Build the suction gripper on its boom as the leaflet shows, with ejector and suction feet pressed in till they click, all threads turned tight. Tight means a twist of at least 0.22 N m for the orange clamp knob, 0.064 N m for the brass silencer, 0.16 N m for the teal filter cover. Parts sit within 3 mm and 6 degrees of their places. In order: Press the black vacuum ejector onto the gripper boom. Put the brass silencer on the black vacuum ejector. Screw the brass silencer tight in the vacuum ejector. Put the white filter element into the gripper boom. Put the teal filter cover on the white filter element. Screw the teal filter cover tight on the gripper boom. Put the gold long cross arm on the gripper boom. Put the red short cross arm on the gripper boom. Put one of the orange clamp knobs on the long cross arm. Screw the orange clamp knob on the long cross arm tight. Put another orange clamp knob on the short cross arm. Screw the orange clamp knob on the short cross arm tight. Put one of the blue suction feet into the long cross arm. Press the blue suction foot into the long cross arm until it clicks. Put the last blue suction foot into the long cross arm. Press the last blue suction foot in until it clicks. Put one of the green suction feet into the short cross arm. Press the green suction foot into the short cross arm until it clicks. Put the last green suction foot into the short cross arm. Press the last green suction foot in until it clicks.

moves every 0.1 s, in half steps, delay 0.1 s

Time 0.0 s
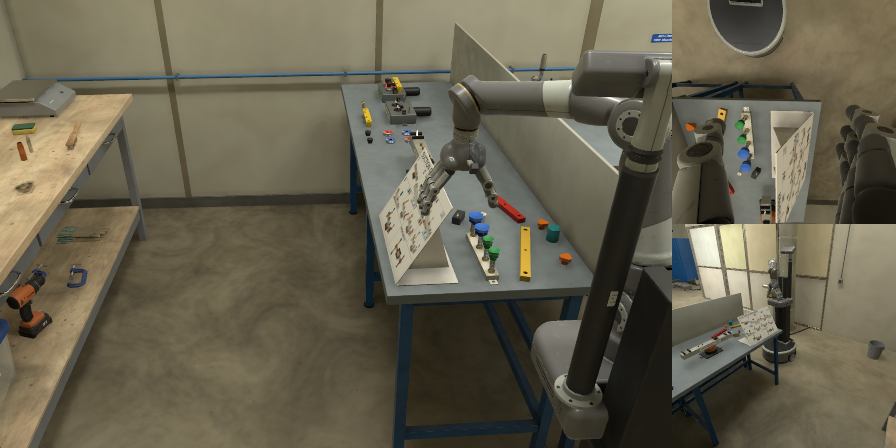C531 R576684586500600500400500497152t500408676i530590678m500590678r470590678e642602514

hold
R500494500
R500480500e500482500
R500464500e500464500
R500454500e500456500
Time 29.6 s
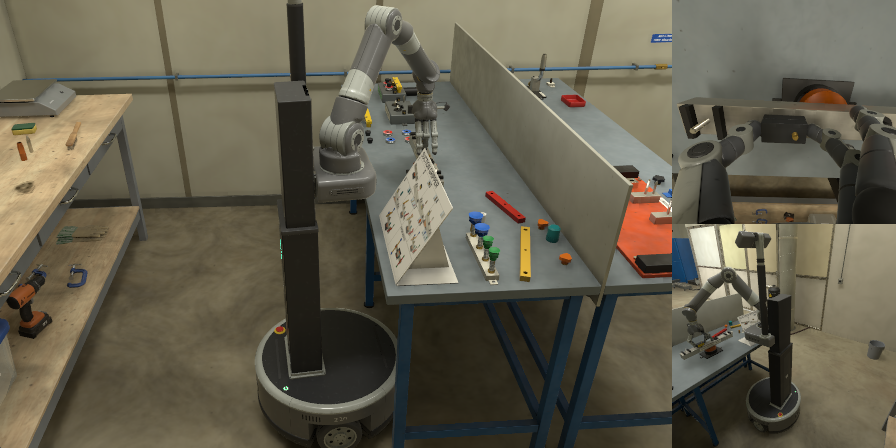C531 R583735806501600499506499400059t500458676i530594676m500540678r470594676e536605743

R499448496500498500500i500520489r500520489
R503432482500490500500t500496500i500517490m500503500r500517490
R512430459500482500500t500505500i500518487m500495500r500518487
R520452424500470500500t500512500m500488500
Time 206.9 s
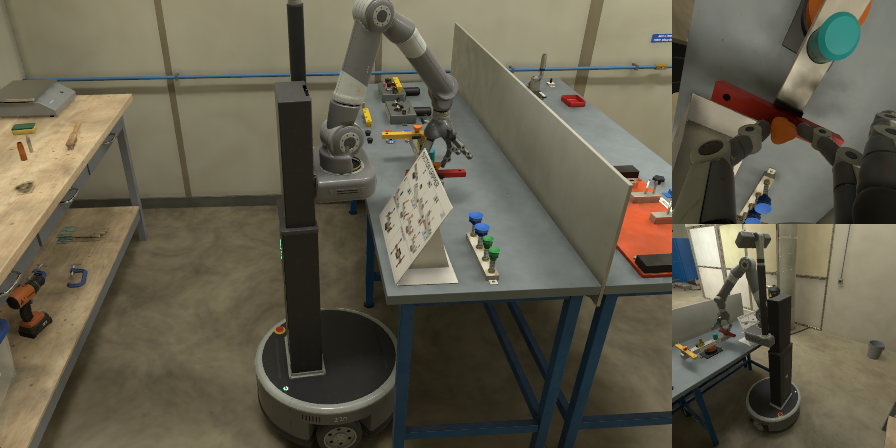C531 R587729740500600500588500547032t500471676i530619662m500526678r470624658e525590708

R498498498500514500500t500526489i500495504m500460480r500492506
R500498498500550500500t500528489i500496503m500459480r500492506
R500498498500584500500t500527489i500497502r500492506
R500498498500596500500r500492505
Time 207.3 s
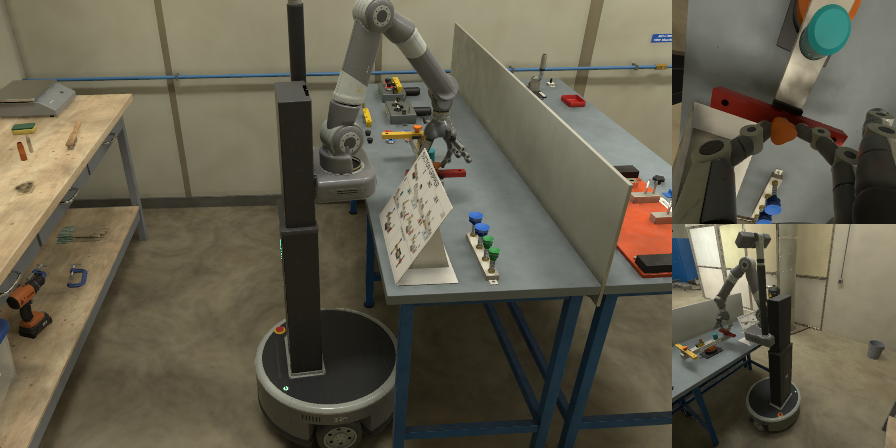C531 R587729740500600500597500522028t500473675i530610669m500525677r470613666e525590708

R500498498500596500500i500499501r500492505
R498498498500596500500r500492505
R498498498500598500500r500492505
R498498498500598500500
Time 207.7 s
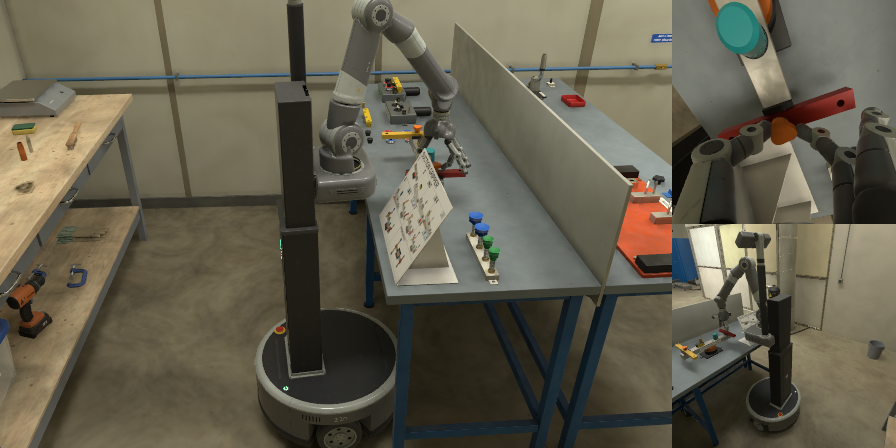C531 R587729739500600500586500450028t500473675i530608671m500525677r470604672e524590709

R498498498500598500500
R498498498500596500500
R498498500500596500500
R498498500500596500500
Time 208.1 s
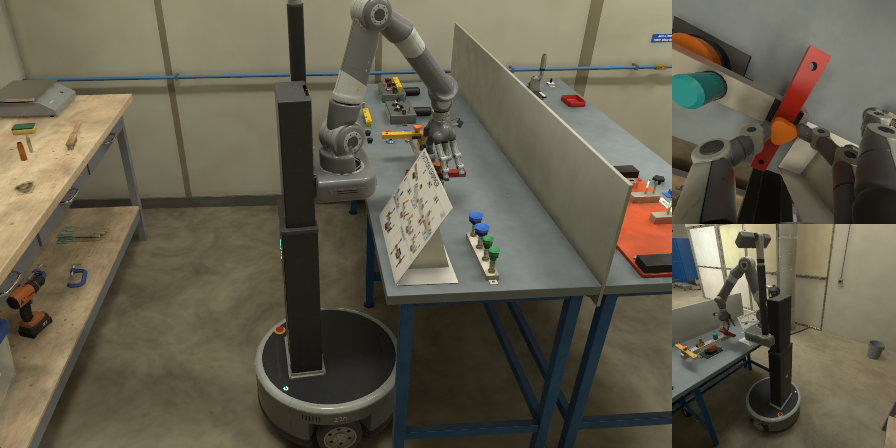C531 R587729739500600500538500407028t500473675i530608670m500525677r470599675e523590710

R498498500500596500500
R498498500500598500500
R498498500500598500500
R498498500500596500500
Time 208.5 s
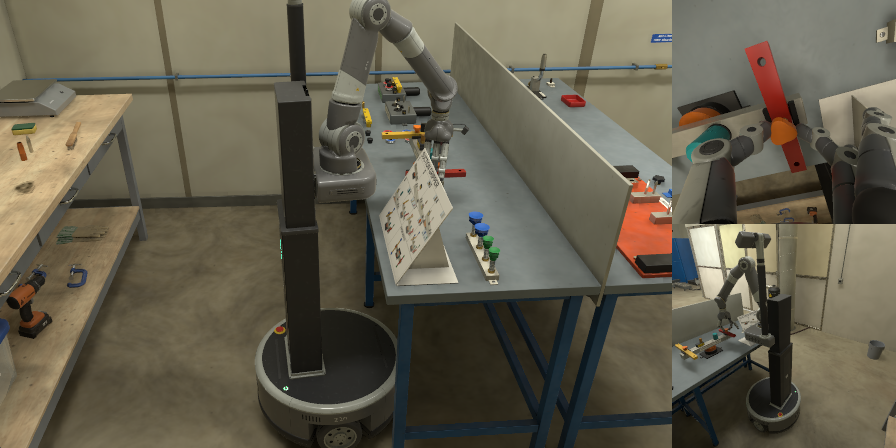C531 R587729739500600500455500411028t500473675i530608670m500525677r470599675e522590712

R498498500500596500500
R498498500500578500500t500515495m500476491
R500498500500538500500t500501500m500497500
Rt500499500m500501500
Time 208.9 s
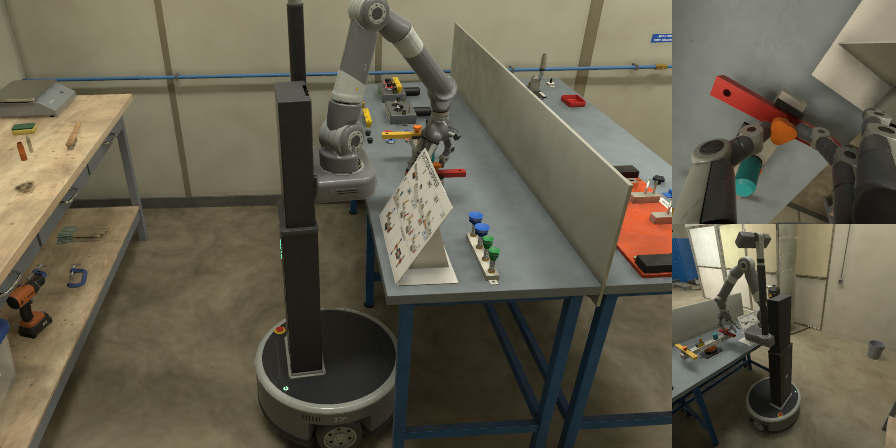C531 R586729739500600500411500454029t500473675i530608670m500525677r470599675e522590713

R500500500500500500500t500498500m500502500
Rt500497499m500503499
Rt500493500i500504497m500507500r500506497
R500500500500482500500t500491500i500509493m500509500r500514491
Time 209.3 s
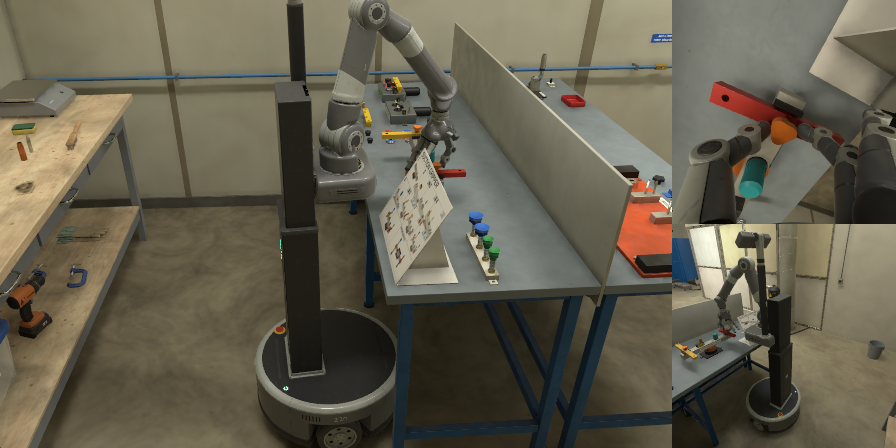C531 R586729739500600500411499455036t500470675i530608670m500529677r470599675e522590713

R500500498500442500500t500493501i500509493m500507501r500518488
R502500498502412500500i500511491r500516488
R502498500502404500500i500509493m500501500r500512490
R502498502500404500500r500507494
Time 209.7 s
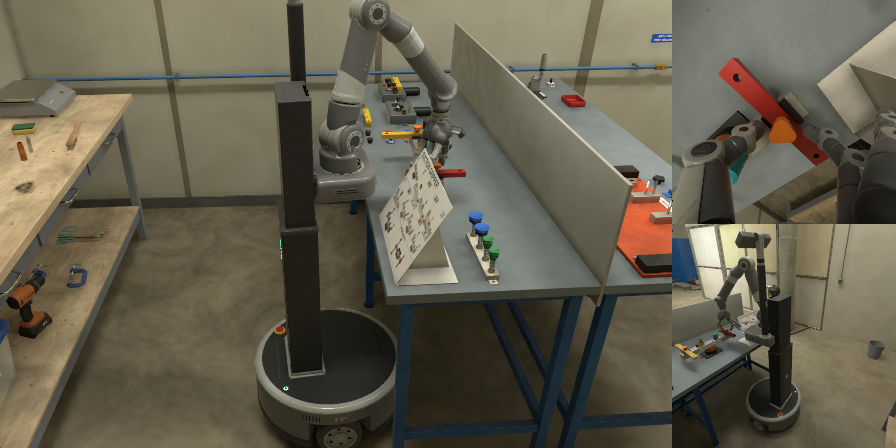C531 R587729739499600500450500413051t500462676i530621660m500536678r470620661e523590711

R502500502500404498500i500503497r500505496
R500500502500404500500i500501499
R500500500500404500500
R500500500500404500500i500501499
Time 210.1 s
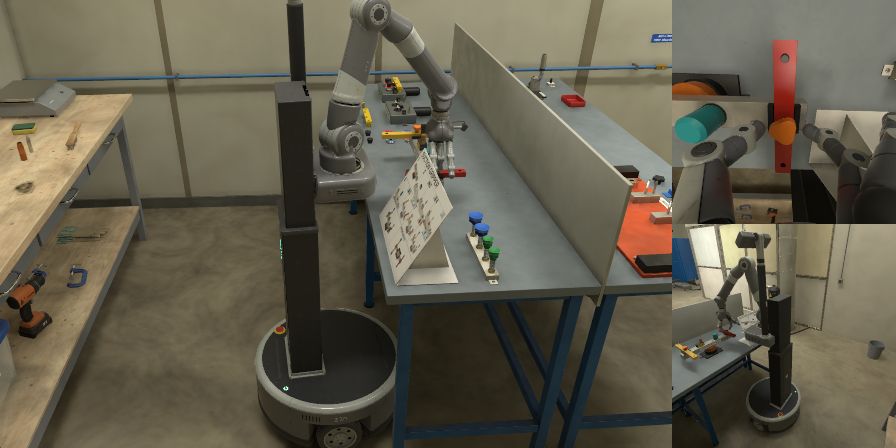C531 R587729740500600500522500403051t500462676i530624657m500536678r470625657e523590710

R500500500500404500500
R500500500500402500500
R498500500500404500500
R498500500500404500500
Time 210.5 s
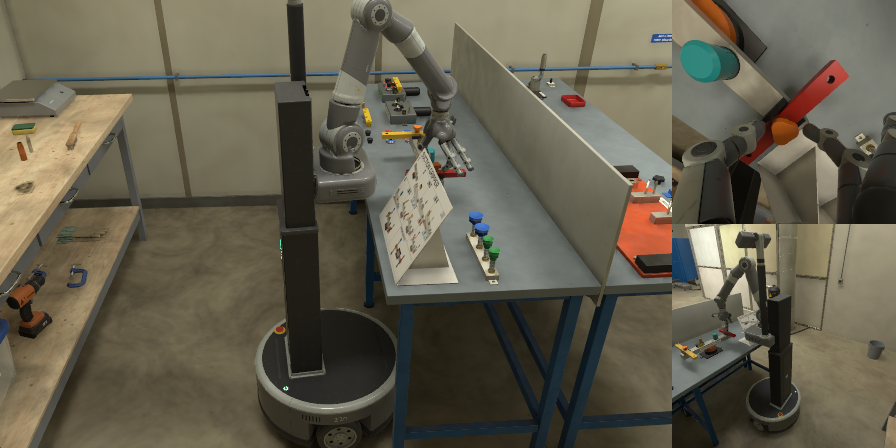C531 R587729740500600500583500444051t500462676i530625657m500536678r470625657e524590709

R498500500500404500500
R498500500500404500500
R498500498500404500500
R498498498500406500500t500501500
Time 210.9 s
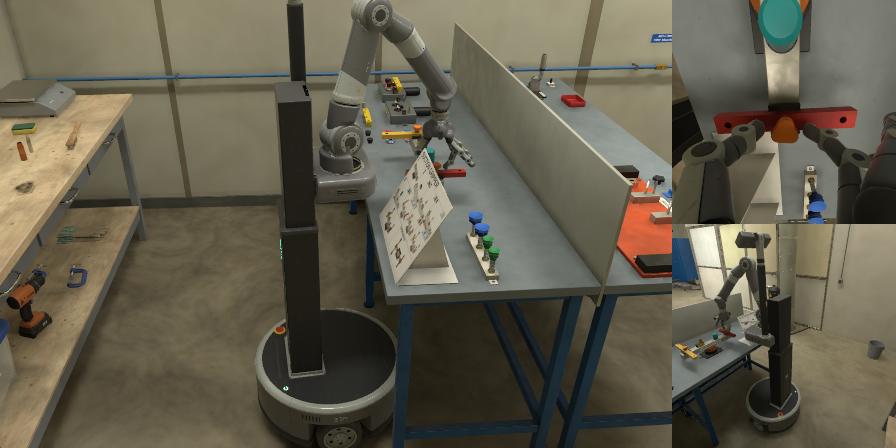C531 R586729739500600500599500516051t500462676i530625657m500536678r470625657e524590708

R498498498500430500500t500509500m500491500
R498500498500470502500t500512500m500488500
Rt500512500m500488500
R502500500t500504499i500499501m500495499
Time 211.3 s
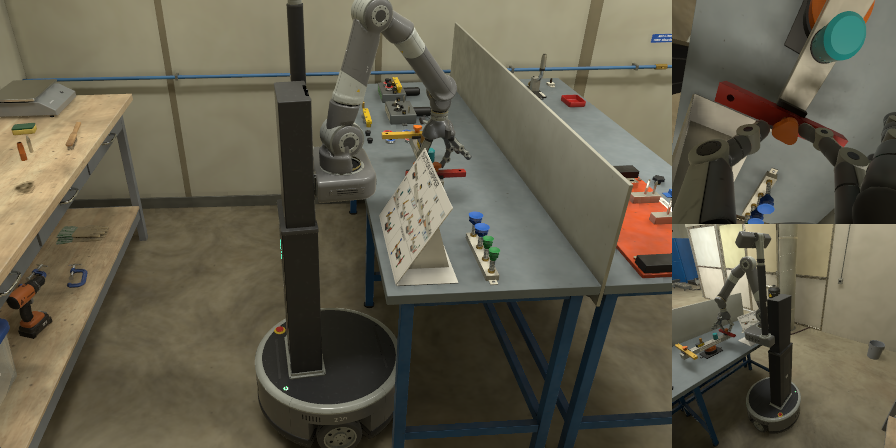C531 R586729739500600500589500546032t500472676i530625657m500527678r470625657e524590707

Rt500510496i500495505m500483494r500497503
Rt500519492i500493506m500469487r500493506
Rt500525489i500493506m500462481r500492507
R500498500500526498500t500525489i500492506m500462481r500492506
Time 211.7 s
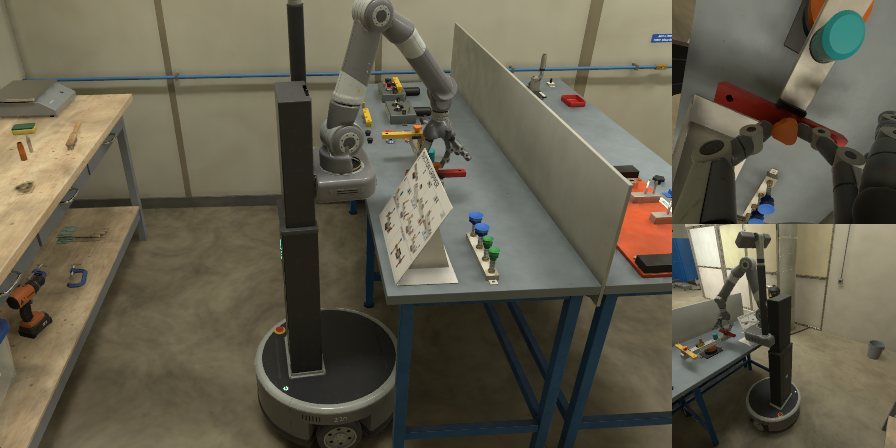C531 R586729739500600500589500546029t500473675i530619662m500525677r470620661e524590707

R500498502500566500500t500527489i500492506m500460481r500492506
R500498502500590500500t500527489i500492506m500460480r500492506
R500498502500596500500i500492505m500459480r500492505
R500498502500596500500i500492505r500494504
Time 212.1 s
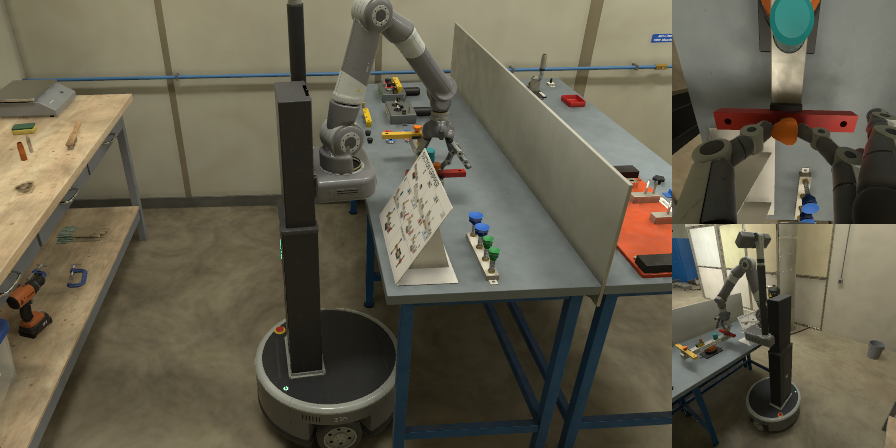C531 R586729740500600500599500486028t500474675i530609669m500525677r470609669e524590708

R502498502500596500500
R502498500500596500500i500494503m500460481r500496502
R502498500500598500500
R502498500500598500500i500496502
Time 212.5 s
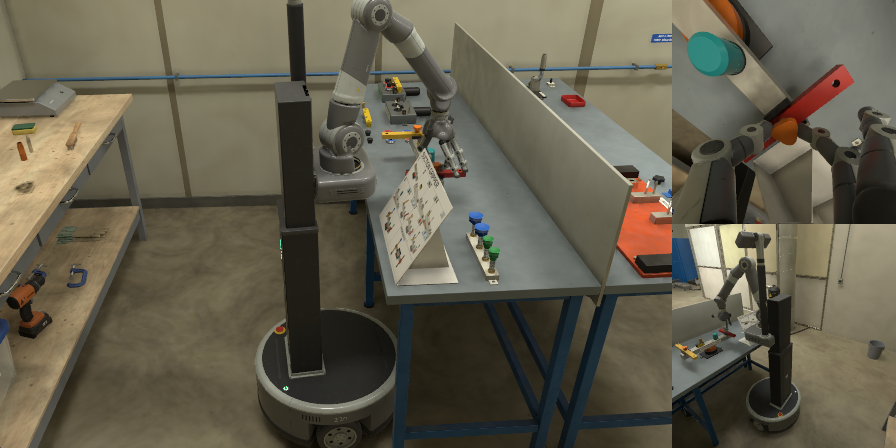C531 R586729740500600500570500429028t500473675i530602673m500525677r470604672e524590709

R502498500500596500500i500496502r500496502
R502498500500596500500
R502498498500596500500i500496501r500496502
R502498498500596500500
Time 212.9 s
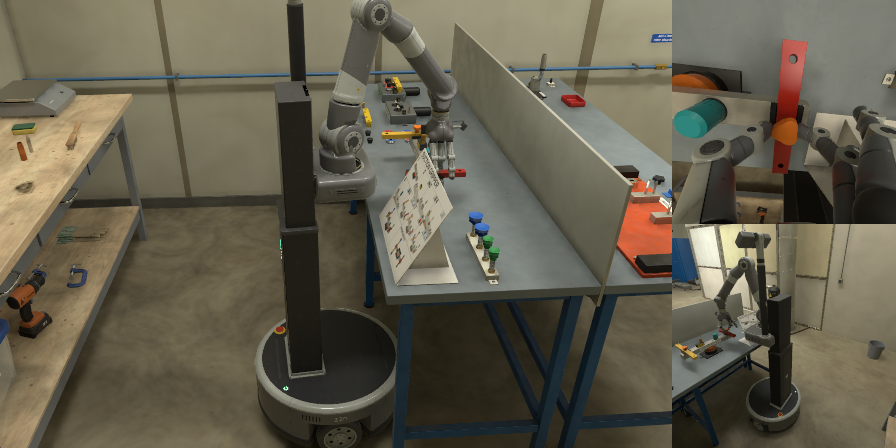C531 R587729740500600500493500400028t500473675i530597676m500525677r470600674e524590711

R502498498500598500500i500498501r500497501
R502498498500600500500
R500498498500602498500r500497501
R500498498500594498500t500520493m500469487
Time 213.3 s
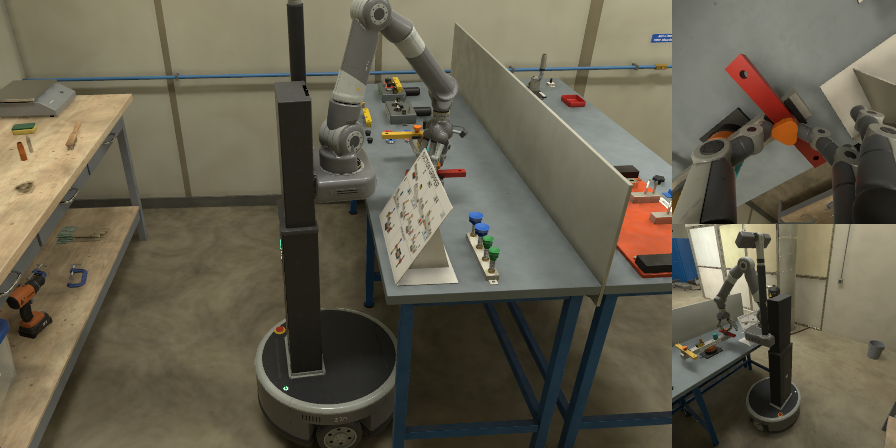C531 R587729740500600500426500433028t500473675i530595676m500525677r470596676e523590713

R500498498500558500500t500507498m500489497r500501500
Rt500499500m500501500
Rt500498500i500501499m500502500
Rt500497500m500503500
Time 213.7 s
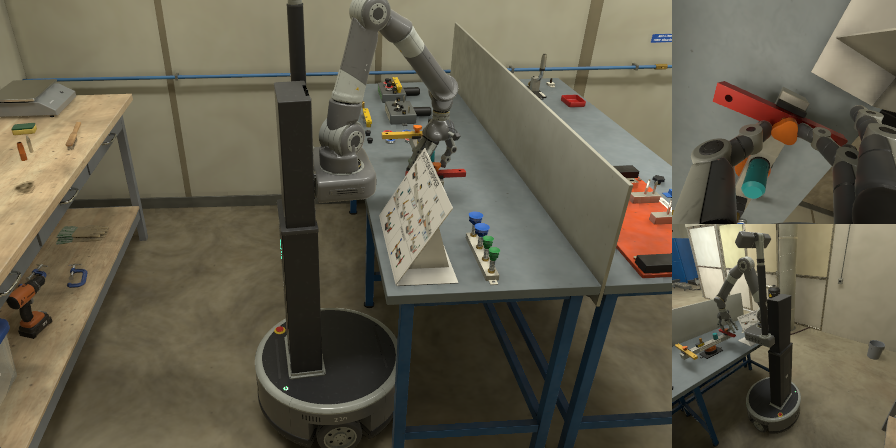C531 R587729740500600500411500454033t500471675i530595676m500528678r470597676e523590713

Rt500496500m500503500
R500500500500492500500t500491500i500514493m500508500r500513492
R498500500500456500500i500520488r500517490
R498500500500418500500i500519488r500516490
R498500500500404500500i500515489r500515489
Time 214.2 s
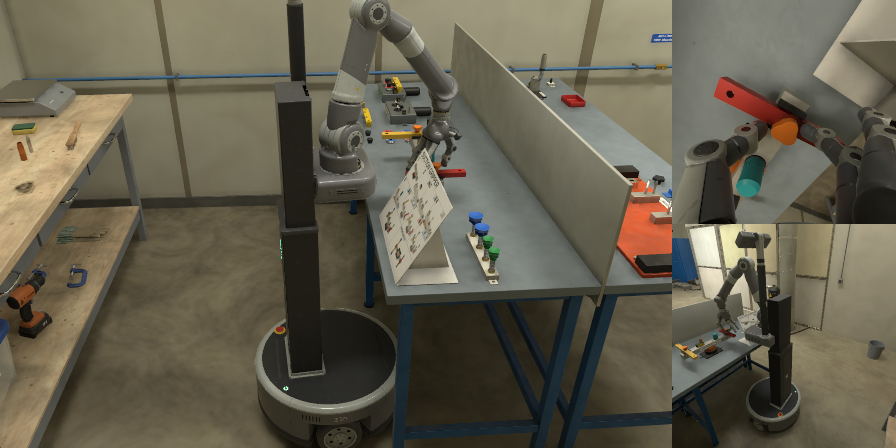C531 R587729740500600500419500442046t500464675i530607670m500534678r470607670e523590713

R498500500500402500500i500510493r500511491
R498500498500404500500i500507494r500508493
R498500498500404500500r500504496
R500500500500404500500i500502498r500502498
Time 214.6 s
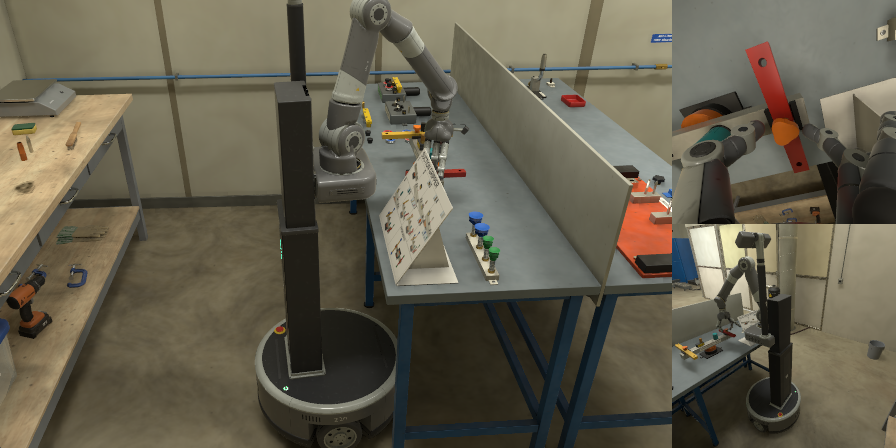C531 R587729740500600500489500401051t500462675i530623659m500536678r470623658e523590711

R500500500500404500500
R500500500500404500500
R500500500500404502500r500501500
R500500500500404502500
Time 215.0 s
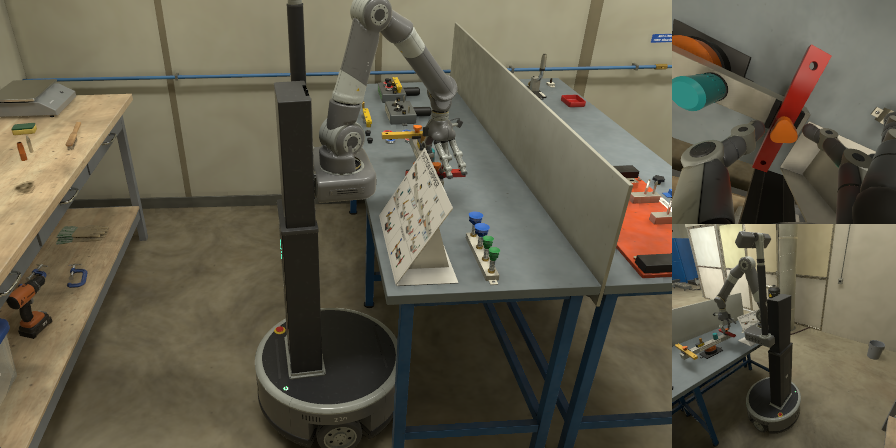C531 R587729740500600500552500415051t500462675i530625657m500536678r470624657e524590710

R500500500500404500500
R500500498500404500500
R500498498500404500500
R502500500500404500500
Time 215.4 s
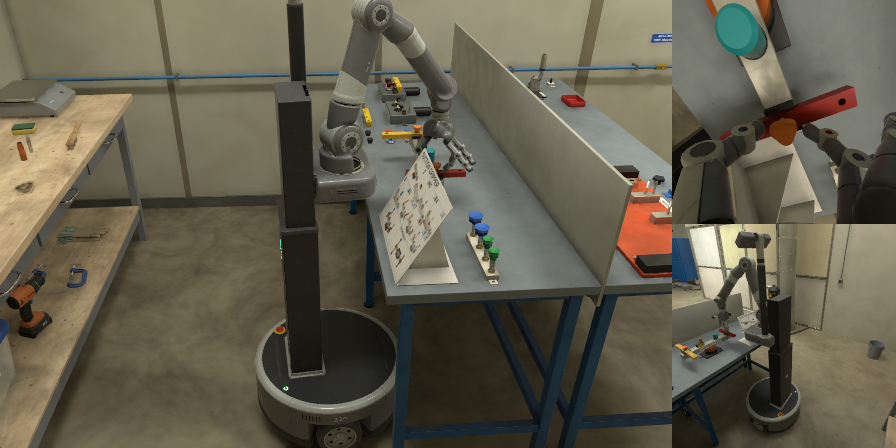C531 R587729739500600500598500482051t500462675i530625657m500536678r470625657e524590708

R502500502500404500500
R502500502500420500500t500506500m500494500
R500500500500458500500t500511500m500489500
R500500498500488500500t500511500m500489500
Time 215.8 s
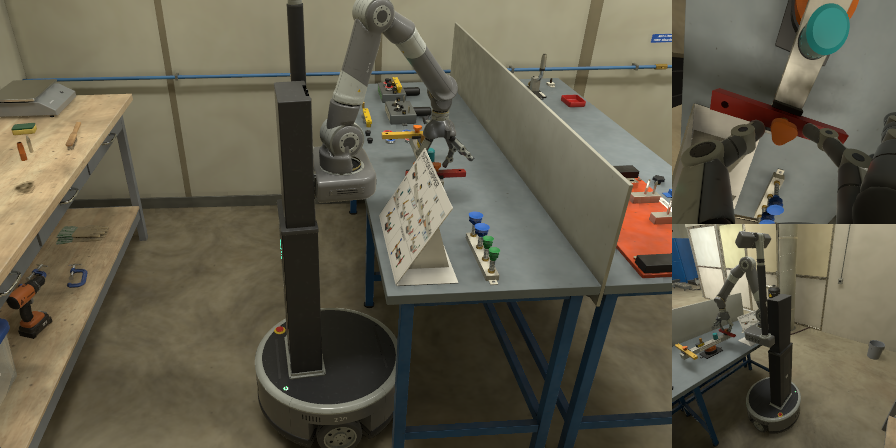C531 R587729740500600500591500542049t500462675i530625657m500535678r470625657e525590707

Rt500504500m500497500
Rt500507498i500496503m500487496r500498502
Rt500516494i500493506m500472489r500495505
Rt500526489i500493506m500459479r500492507
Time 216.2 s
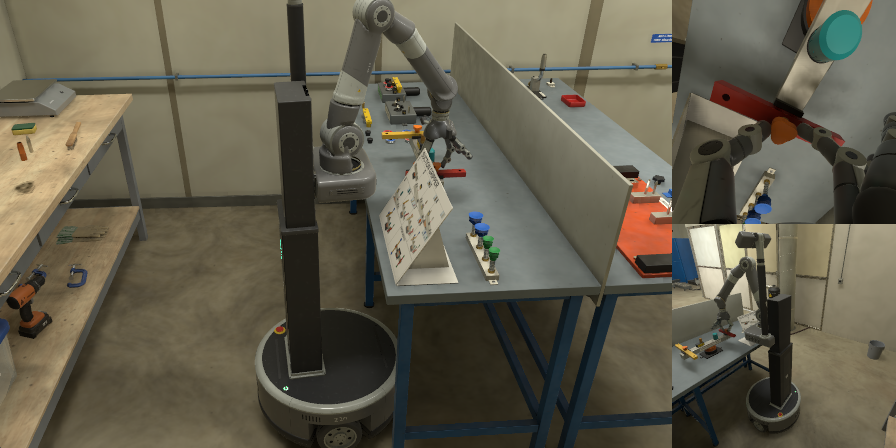C531 R587729740500600500588500547031t500472675i530623658m500526677r470624658e525590707

R498498500500516500500i500492506m500461480r500492507
R498498498500554500500t500527489i500492506m500459480r500492506
R500498498500586500500i500492505r500492506
R500498498500598500500i500492505r500493505
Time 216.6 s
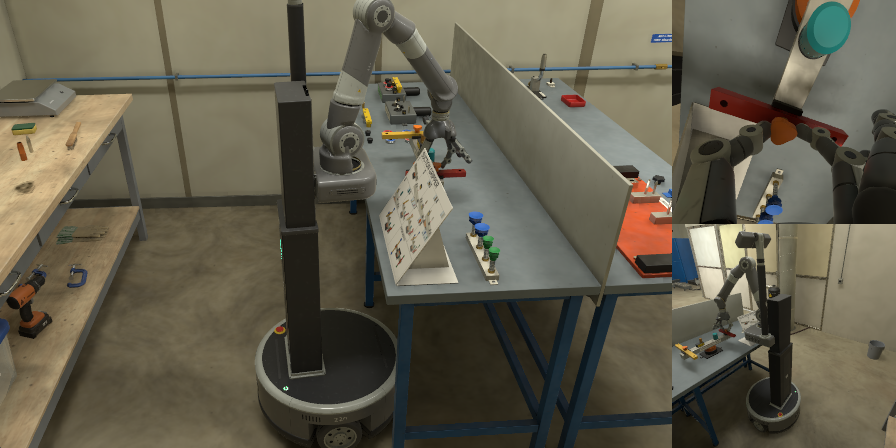C531 R587729740500600500598500521028t500473674i530613666m500525677r470614666e525590708

R498498498500598500500i500492505r500493505
R498498498500596500500i500492505r500496503
R498498498502596500500i500492505r500498501
R498498498502598500500i500491504r500500499
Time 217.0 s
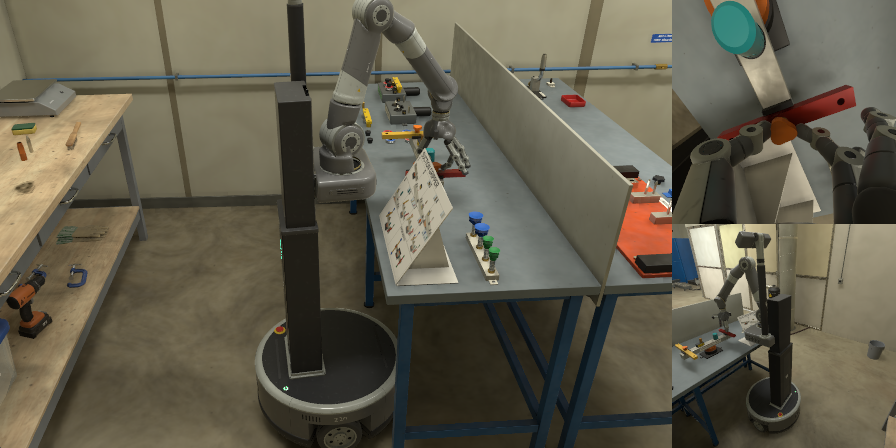C531 R587729739500600499590500456028t500473674i530605671m500525677r470608671e525590709

R498498500500598500500
R498498500500596500500i500495502
R498498500500596500500
R498498500500596500500
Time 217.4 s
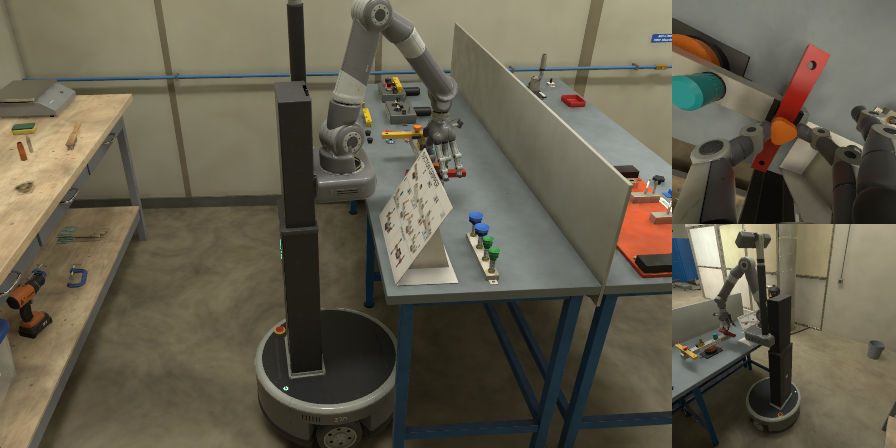C531 R587729739500600500536500407028t500473674i530596675m500525677r470602674e524590710

R498498500500596500500
R498498500500598500500
R498498500502598500500
R498498500502596500500
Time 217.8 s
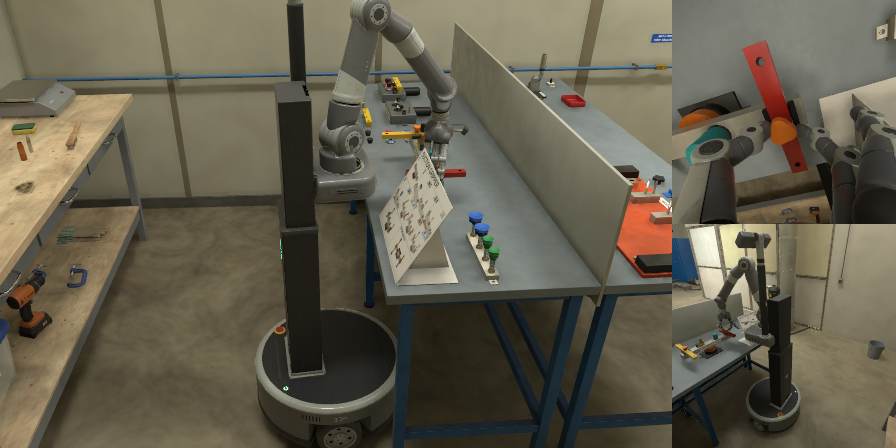C531 R586729739500600500454500411028t500473674i530595676m500525677r470602674e523590711

R500498500500596500500
R500498500500574500500t500514495m500478492r500503498
R500498500500534500500t500501500m500499500r500501500e492500509
Rt500499500m500501500
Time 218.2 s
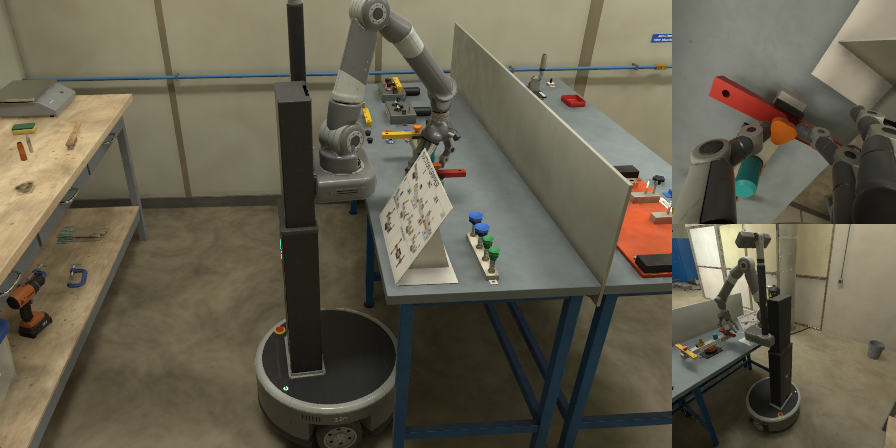C531 R586729739500600500412500452029t500473674i530595676m500525677r470602674e522590712

Rt500498500m500502500
Rt500497500m500503500
Rt500492500i500509496m500508500r500507496
R500500500500478500500t500491500i500519490m500508500r500513491
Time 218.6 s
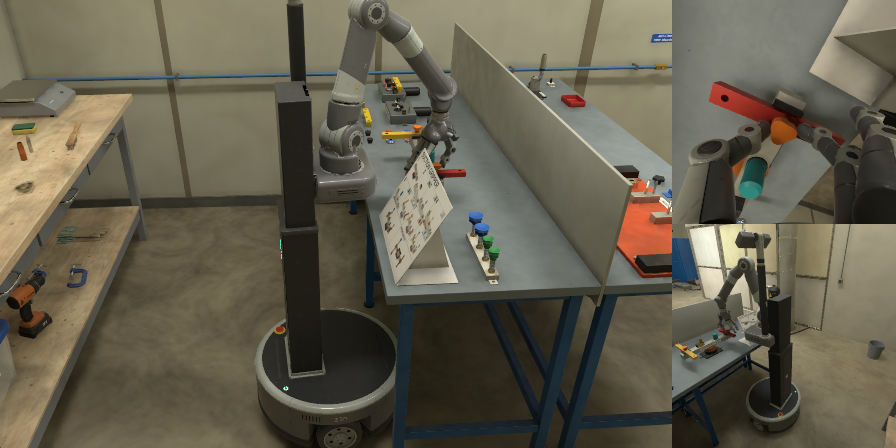C531 R586729739500600500411500455036t500470675i530595676m500529678r470602674e522590713

R500500500500438500500t500494500i500520488r500511492
R502500500500412500500i500516489r500510492
R502500500500404500500t500499501i500512491r500511491
R502500500500402500500t500499501i500509493r500510492
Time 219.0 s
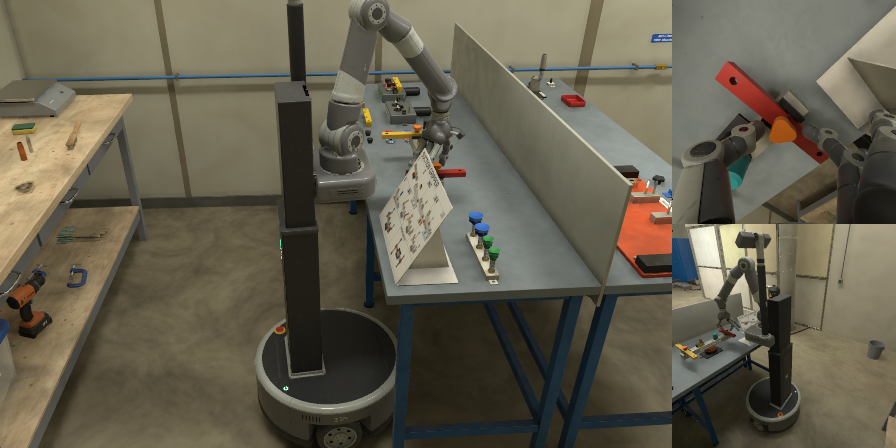C531 R587729739500600500443500418050t500463675i530617663m500536678r470616664e523590712

R502500500500402500500
R500500502500404500500r500503497
R500500502500404500500i500501499
R500498500500404500500i500501499r500501499
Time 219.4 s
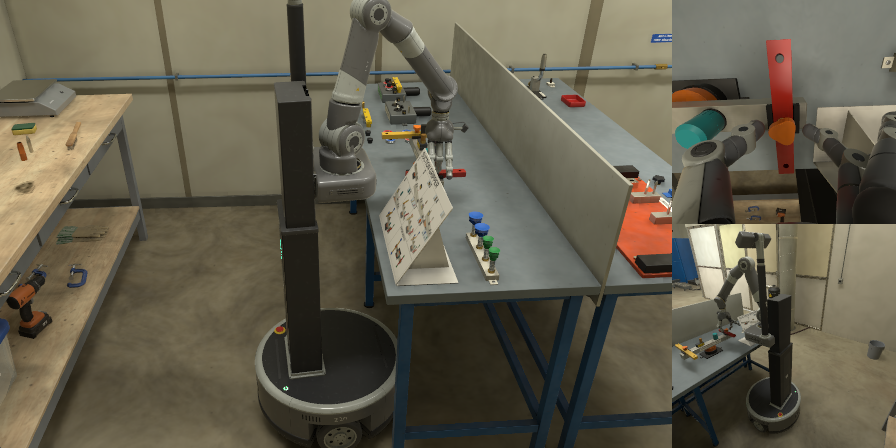C531 R587729739500600499506500400051t500462676i530624658m500536678r470624658e523590711

R500498500502404500500
R500500500502404500500
R500500500500404500500
R498500500500404500500
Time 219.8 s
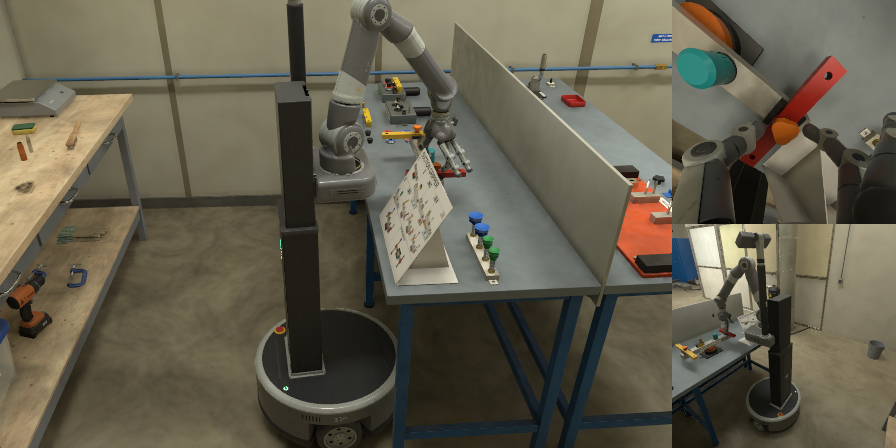C531 R587729740500600500579500438051t500462676i530625657m500536678r470625657e524590710

R498500500500404500500
R498500498500404500500
R498500498500404500500
R498500498500406500500t500502500m500499500
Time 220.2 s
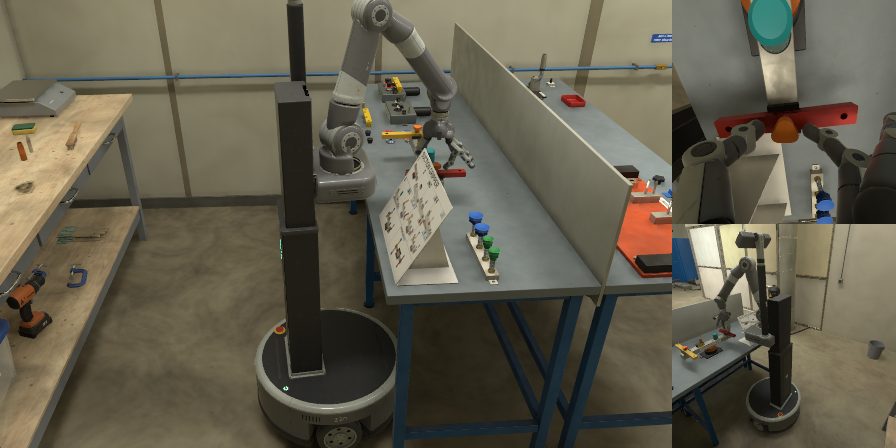C531 R586729740500600500600500508051t500462676i530625657m500536678r470625657e524590708

R498500498500434500500t500510500m500491500
R498500498500472500500t500512500m500489500
Rt500512500m500489500
R500500500t500505499i500499501m500494499r500499501
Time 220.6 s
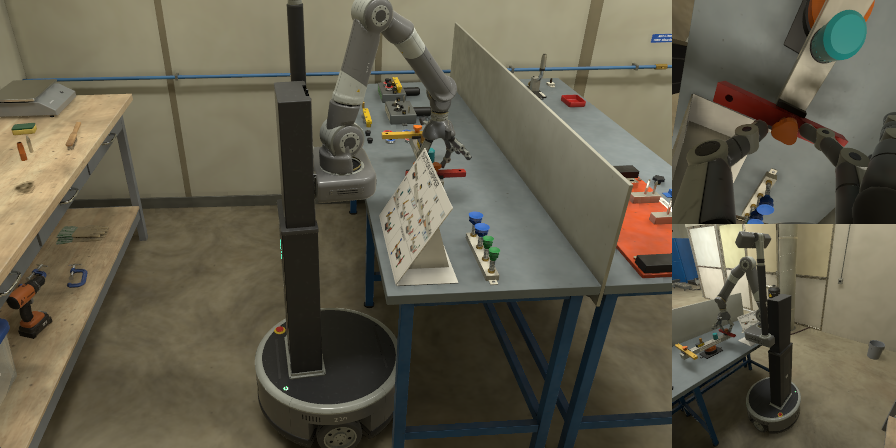C531 R586729739500600500588500547038t500468676i530625657m500529678r470625657e524590707

Rt500513496i500495504m500480493r500494505
Rt500522490i500493506m500465484r500493506
R500500500500502500500t500525489i500492506m500463482r500492506
R500498500500530500500t500526489i500492506m500462482r500492506
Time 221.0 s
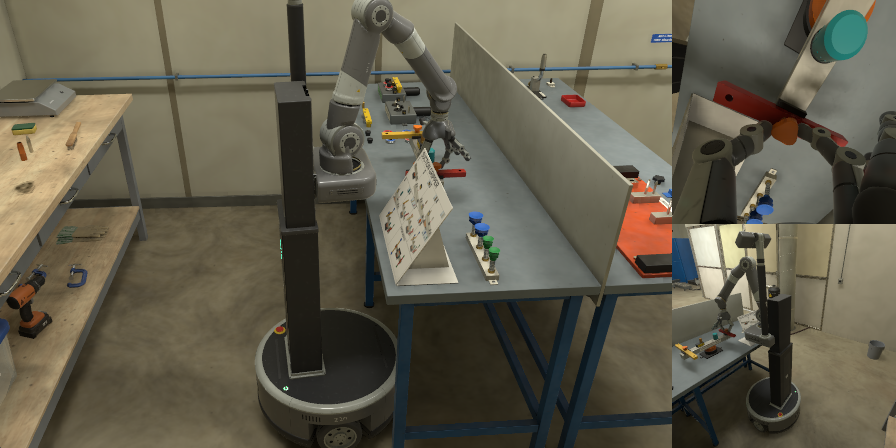C531 R586729739500600500589500546029t500473675i530619661m500525677r470619661e524590708

R500498502500570500500i500492506r500492506
R500498502500592500500i500492505m500461482r500492505
R500498502500598500500i500492505r500492505
R502498502500598500500i500492505m500462482r500492505
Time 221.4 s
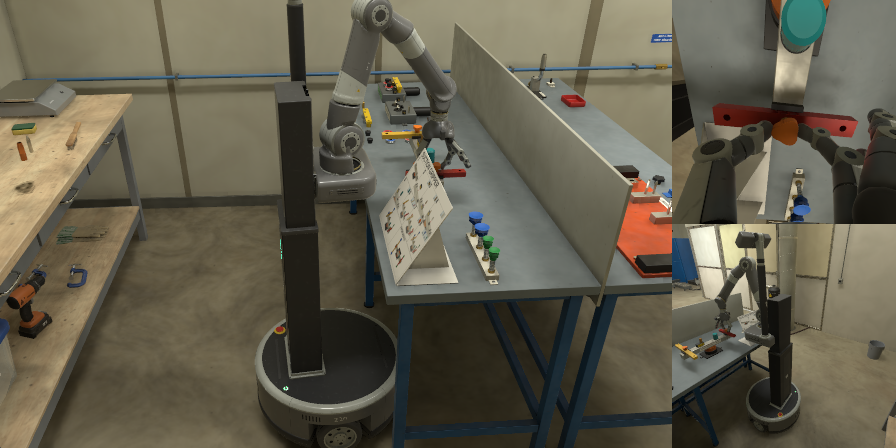C531 R586729739500600500600500504028t500474675i530611668m500525677r470611668e524590708

R502498502500596500500t500525490i500492505r500492505
R502498502500596500500i500492505r500492505
R502498500500598500500i500493503m500462483r500493504
R502498500502598500500
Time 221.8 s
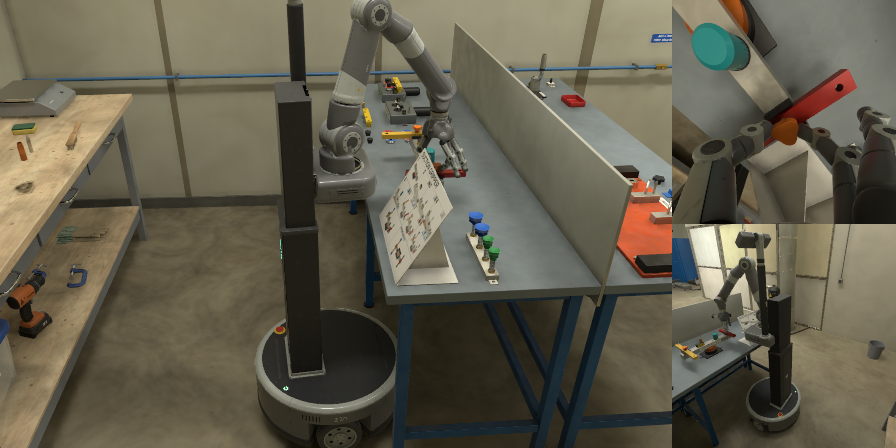C531 R586729740500600500576500434028t500474675i530601674m500525677r470601674e524590710

R502498500502596500500
R502498498500596500500i500498501
R502498498500598500500
R502498498500598500500
